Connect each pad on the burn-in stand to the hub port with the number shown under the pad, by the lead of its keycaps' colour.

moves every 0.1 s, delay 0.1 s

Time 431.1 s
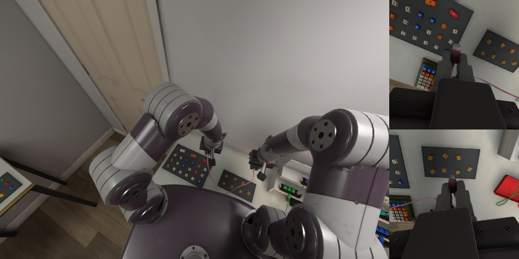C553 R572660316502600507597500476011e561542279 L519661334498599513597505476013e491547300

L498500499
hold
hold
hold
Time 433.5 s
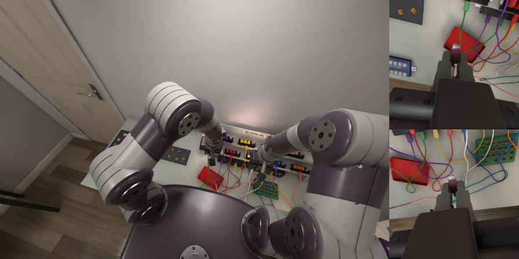C553 R571660316501600507597500476011e560542280 L518661334497599513597506476013e489547301

B488465489
B491474491
B494482494
B497490497
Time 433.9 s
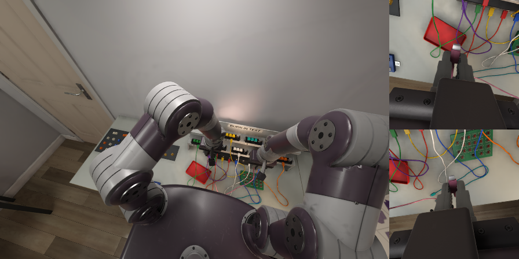C553 R571660317501600507597500476011e559542280 L518661334497599513597506476013e489547301

hold
hold
hold
hold
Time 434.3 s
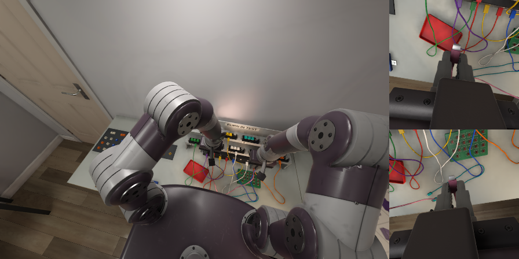C553 R571660316502600507597500476011e561542279 L518661334498599513597506476013e490547300

hold
hold
hold
hold
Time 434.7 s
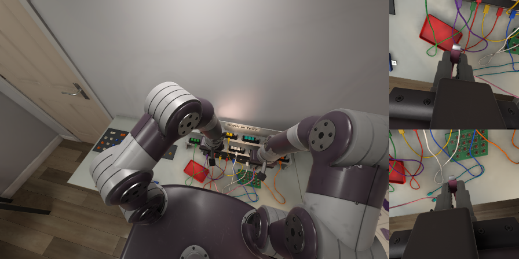C553 R571660316502600507597500476011e561542279 L518661334497599513597506476013e490547300

hold
hold
hold
hold
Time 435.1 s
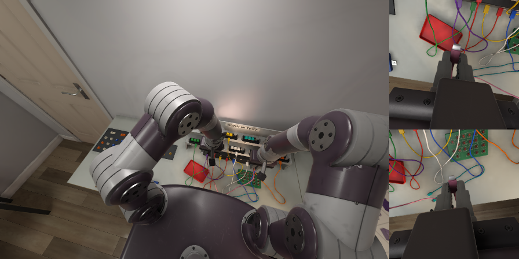C553 R572660316502600507597500476011e561542279 L519661333498599513597506476013e491547300

hold
R510500498 L513500498
R522501497 L528502496
R535503496 L543504494
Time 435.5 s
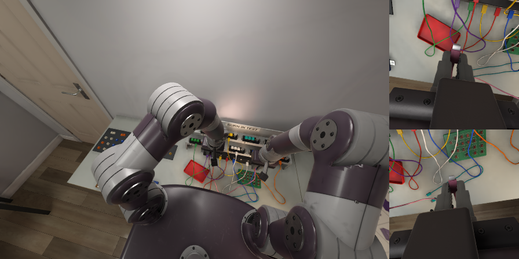C553 R575660316501600507597500476011e562542279 L523661333497599513597506476013e492547300

R544504495 L552505493
R548504495 L557504493500499499500
R549504495 L557504492
R549504494 L557505492
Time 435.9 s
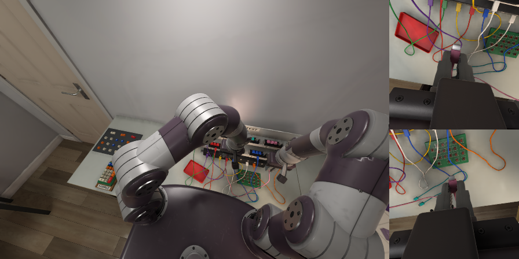C553 R593662314501600507597501476011e570545280 L544663330496599513597507477013e504554300

R549504494501499498500 L555506493
R548504495 L549511494
R546504495500500499500 L541519496
R537503496 L526533500
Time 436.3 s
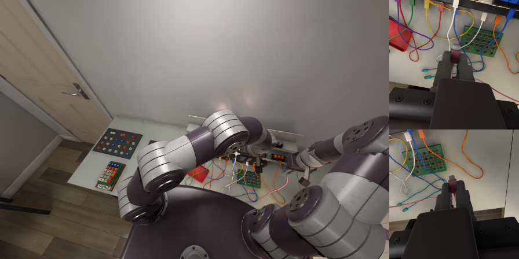C553 R613664312501600508597501477011e582549280 L566668328496599513597507477013e517565299

R528502497 L513546504
R515500498 L504553506
L501555506
L500555507
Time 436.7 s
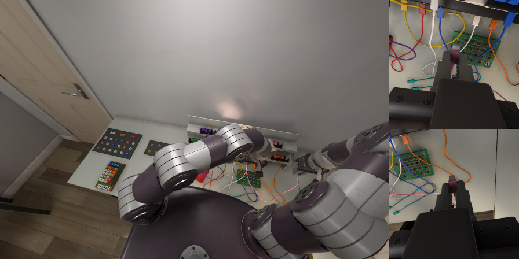C553 R624665310502600508597500476011e589552280 L572687329496599513597507477013e526581301

L499554508
L501547510
L501539512
L501526512
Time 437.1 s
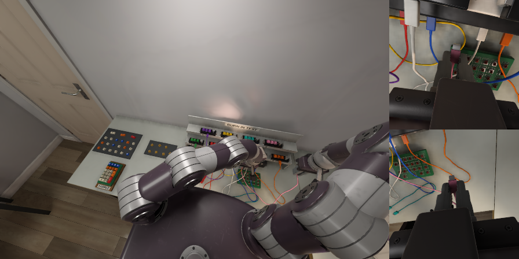C553 R624665310502600508597500476011e589552280 L573709333497599513597506477013e529601305

L500515509
L499505505
hold
L499499500
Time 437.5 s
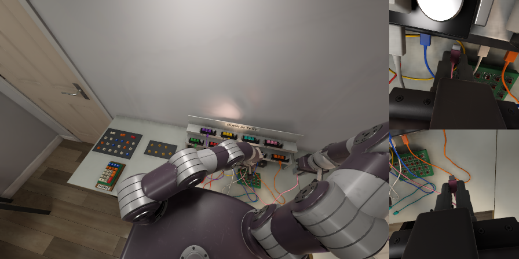C553 R624665310502600508597500476011e589552280 L573715336497599513597506477013e529610307

hold
hold
hold
R498499500 L499498500
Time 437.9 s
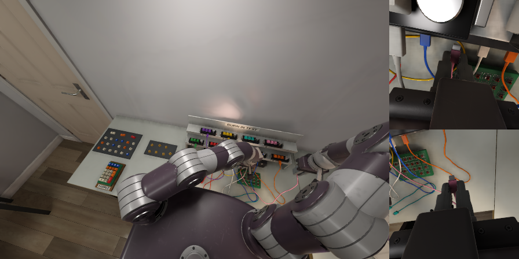C553 R624665310502600508597500476011e589552280 L573715336497599513597506477013e529610307

R497498500
hold
hold
R498499499
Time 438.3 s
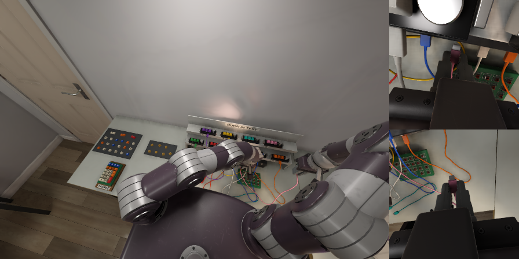C553 R623665311502600508597500476011e589552280 L573715336497599513597506477013e529610307

hold
hold
L498499500500499500500
L496498501
L497498502
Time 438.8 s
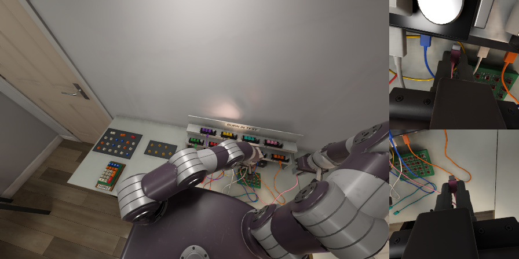C553 R623665311502600508597500476011e589552280 L573715337497599513597506477013e529610307

L499499504
L499500505
L500499504
L500499503
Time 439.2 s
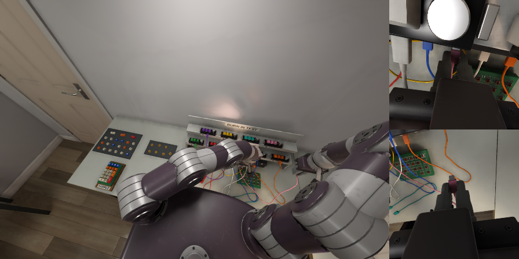C553 R623665311502600508597500476011e589552280 L573715338497599513597506477013e529611308

L500499503
L500499505
L500499508
L501499510
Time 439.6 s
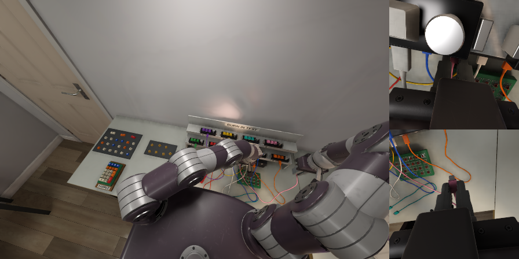C553 R623665311502600508597500476011e589552280 L573715340497599513597506477013e529612309

L501499512502500500500
L501499513503500499500
L502499516
L503499517
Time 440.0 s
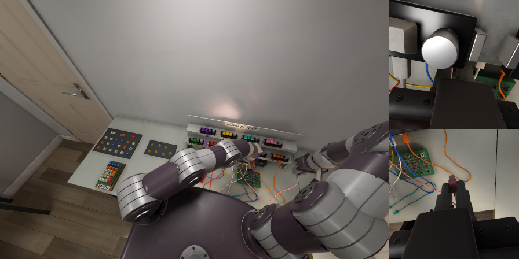C553 R623665311502600508597500476011e589552282 L574715343497599512597506477013e528614312

L503499517504499499500
L502499512503499499500
L500499505502499499500
L499499501
